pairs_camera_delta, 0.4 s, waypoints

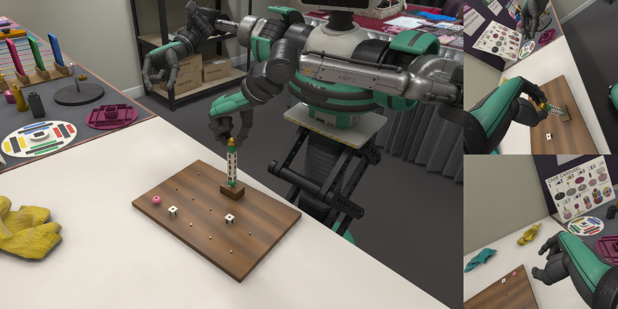R -181 -174 850, 5 94 -35, -100 3 -7, 18, tips 15 24 124, 15 70 125, 7 43 75, -10 40 66, -21 39 60. L 1 -32 730, 0 83 56, 87 28 -40, 12, tips 14 -33 124, 24 -59 125, 6 -60 125, -10 -42 56, -22 -42 51. Camera 557, 0 -82 -57

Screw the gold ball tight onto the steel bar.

R: position x=+0 y=+0 z=+0 grip=+1 thumb thumb_x=+0 thumb_y=+0 thumb_z=+0 index index_x=+0 index_y=+0 index_z=+0 middle middle_x=+0 middle_y=+0 middle_z=+0 ring ring_x=+0 ring_y=+0 ring_z=+0 little little_x=+1 little_y=+0 little_z=+0 | L: position x=-1 y=+0 z=+1 rotation rx=+0.0 ry=+32.9 rz=+22.9 grip=-12 thumb thumb_x=+1 thumb_y=-14 thumb_z=-5 index index_x=-1 index_y=+8 index_z=-2 middle middle_x=+0 middle_y=+5 middle_z=-2 ring ring_x=+0 ring_y=+0 ring_z=+0 little little_x=+1 little_y=+1 little_z=+0
